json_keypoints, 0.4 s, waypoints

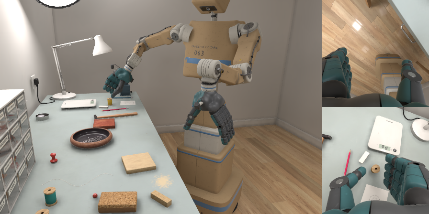R 365 -563 856, 42 -42 -80, -53 -83 15, 56, tips 0 -42 180, 43 39 184, 14 39 184, -14 39 184, -43 39 184. L 646 241 863, -8 0 -100, 0 -100 0, 156, tips 0 97 180, 43 -93 183, 14 -93 183, -14 -93 183, -43 -93 183. Camera 1588 602 1277, -81 -51 -30, -54 84 1
{"right": {"points": [314.3, -512.3, 952.2, 385.3, -531.2, 850.1, 344.9, -594.0, 861.5], "thumb": [0.0, -42.0, 180.2], "index": [42.7, 39.3, 183.9], "middle": [14.2, 39.3, 183.9], "ring": [-14.2, 39.3, 183.9], "little": [-42.7, 39.3, 183.9]}, "left": {"points": [656.1, 240.9, 982.2, 645.8, 153.1, 862.3, 646.1, 329.5, 863.0], "thumb": [0.0, 96.6, 180.2], "index": [42.7, -93.4, 183.4], "middle": [14.2, -93.4, 183.4], "ring": [-14.2, -93.4, 183.4], "little": [-42.7, -93.4, 183.4]}}

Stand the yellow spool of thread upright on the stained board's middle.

{"right": {"points": [315.9, -519.6, 937.2, 387.9, -537.7, 835.7, 348.6, -601.3, 847.3], "thumb": [0.0, -42.2, 180.2], "index": [42.7, 39.4, 183.8], "middle": [14.2, 39.4, 183.8], "ring": [-14.2, 39.4, 183.8], "little": [-42.7, 39.4, 183.8]}, "left": {"points": [656.3, 240.8, 982.1, 645.8, 153.2, 862.1, 646.1, 329.6, 863.0]}}
